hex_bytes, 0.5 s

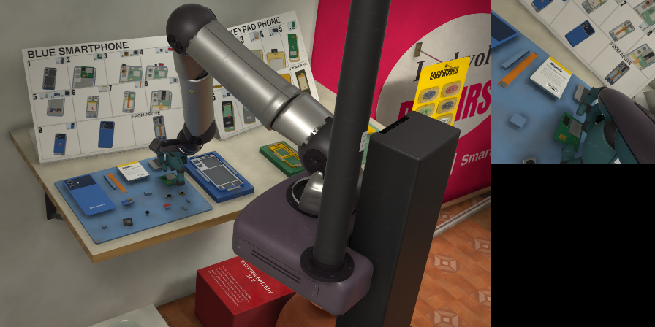R -121 1030 1558, 0 100 1, -53 -1 85, 30, tips 16 16 107, 16 78 107, 6 44 75, -10 40 66, -22 39 59. Base. Camera 1042, 4 53 85, 100 -7 0

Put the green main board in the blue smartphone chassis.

7FC7F4839800800800B03800800800800800800800800800800800800800800800800800800
